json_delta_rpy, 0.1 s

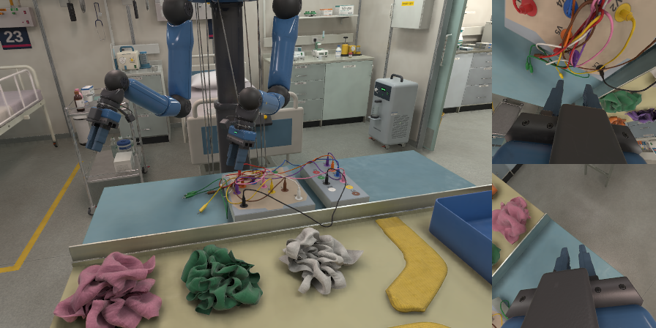R 433 -531 254, 45 -40 -80, -66 -75 0, 21. L 486 -91 159, 17 -30 -94, 91 40 3, 40. Base. Camera 1483 -238 630, -89 17 -42, 20 98 -3

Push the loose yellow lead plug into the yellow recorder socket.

{"left": {"position": {"x": 6.5, "y": -6.2, "z": -16.0}, "rotation": {"roll": -2.6, "pitch": -1.1, "yaw": 2.6}}}
